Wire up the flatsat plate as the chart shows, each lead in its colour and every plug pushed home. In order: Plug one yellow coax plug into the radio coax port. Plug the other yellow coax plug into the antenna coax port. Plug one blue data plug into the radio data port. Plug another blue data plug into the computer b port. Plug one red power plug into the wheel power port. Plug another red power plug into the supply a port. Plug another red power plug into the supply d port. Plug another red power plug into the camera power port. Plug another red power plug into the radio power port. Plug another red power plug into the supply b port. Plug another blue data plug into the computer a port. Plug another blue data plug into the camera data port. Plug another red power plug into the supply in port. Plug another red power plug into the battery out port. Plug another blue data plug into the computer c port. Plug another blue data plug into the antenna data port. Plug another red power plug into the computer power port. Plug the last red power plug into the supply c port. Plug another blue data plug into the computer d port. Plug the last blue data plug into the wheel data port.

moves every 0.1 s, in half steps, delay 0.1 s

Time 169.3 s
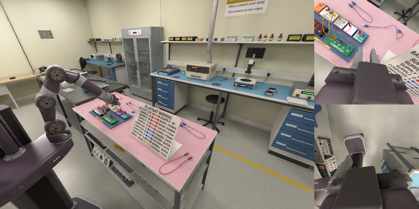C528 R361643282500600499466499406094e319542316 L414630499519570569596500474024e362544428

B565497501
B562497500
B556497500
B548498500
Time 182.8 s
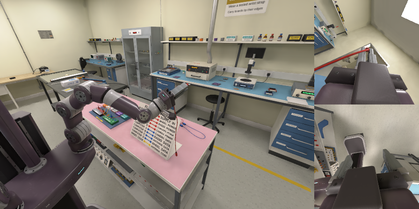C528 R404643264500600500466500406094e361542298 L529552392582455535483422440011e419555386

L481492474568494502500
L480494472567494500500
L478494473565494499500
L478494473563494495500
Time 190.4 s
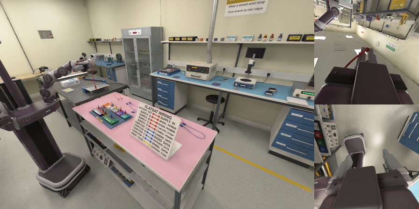C528 R240643425500600499466499406094e198542459 L331556511479509403598500479011e278568561

B462517500
B466516500
B470514500
B473512500
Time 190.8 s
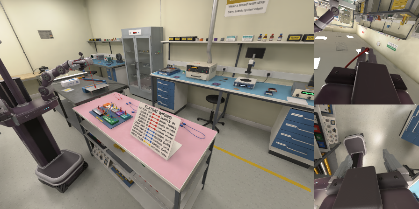C528 R227643438500600499466499406094e185542472 L318556524479509403598500479011e265568574

B477510500
B482508500
B487506500
B491504500
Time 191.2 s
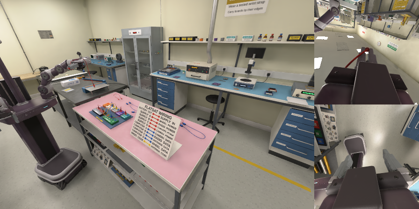C528 R219642445500600499466499406094e177542480 L310556531479509403598500479011e257568581

B495502500
hold
hold
hold
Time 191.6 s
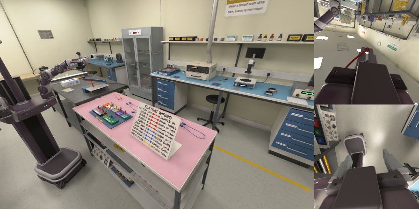C528 R218643447500600499466499406094e175542482 L309556533479509403598500479011e255568583

hold
hold
hold
hold
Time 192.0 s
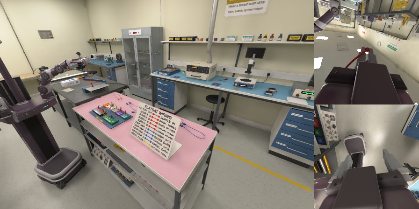C528 R218643447500600499466499406094e175542482 L309556533479509403598500479011e255568583

hold
hold
L491498513500494512500
L485498529502486522500
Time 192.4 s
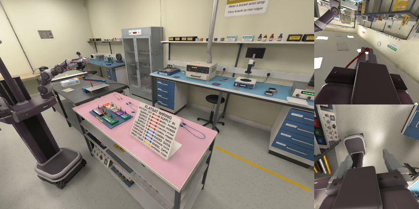C528 R218643447500600499466499406094e175542482 L309556533479509403598500479011e255568583

L475500554503476531500
L466502574507468536500
L461506587507460533500
L461508591511458528500
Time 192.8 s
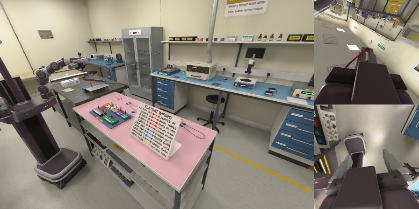C528 R218643447500600500466500406094e175542482 L305557543494507400598522496011e242560587

L463508595512456523500
L464510596512456519500
Re500502500 L464510596512454516500e420460494
Re498504501 L464510596515454512500e426454488
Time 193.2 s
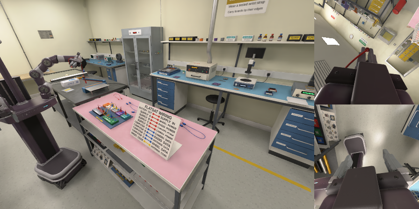C528 R218643447500600499466500406094e175542482 L297559564525515404588537529011e222553589

L461510599516452511500
L462510600515452509500
L463510602515452509500
L463510602515452509500
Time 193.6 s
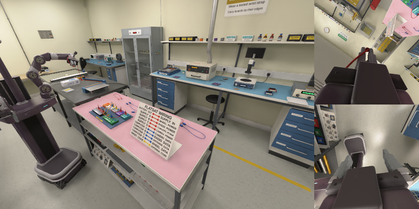C528 R217643447500600499466500406094e175542482 L290561585555526421569540561011e207546586

L463510602515452509500
L464510596515456509500
L471512578514464510500
L481516555512472511500
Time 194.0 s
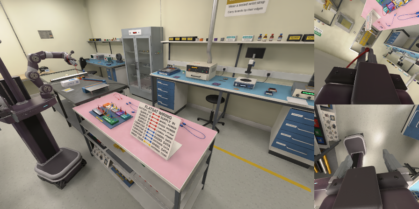C528 R217643447500600499466500406094e175542482 L282564606576536447542536584011e200542581

L491518530512482511500
L498520508510490512500
L502520499509494511500
L502520496509494511500
